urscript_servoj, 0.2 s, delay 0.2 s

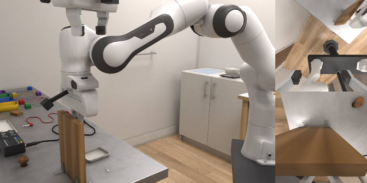R joints 36 38 -1 78 1 64 -19, 651 63 173, 0 0 -100, 81 -59 0, 5. L joints 3 -24 5 117 2 87 7, 481 293 449, 0 0 -100, 0 -100 0, 80. Camera 243 760 452, 29 -93 -23, -96 -29 0
servoj([0.6368, 0.6548, -0.0214, 1.3666, 0.0184, 1.1238, -0.3289]) # right
rq_move(238) # right
servoj([0.0542, -0.4106, 0.0817, 2.0360, 0.0326, 1.5151, 0.1277]) # left
rq_move(0) # left

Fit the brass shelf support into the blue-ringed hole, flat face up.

servoj([0.6417, 0.6887, -0.0214, 1.3069, 0.0100, 1.1522, -0.3284]) # right
rq_move(240) # right
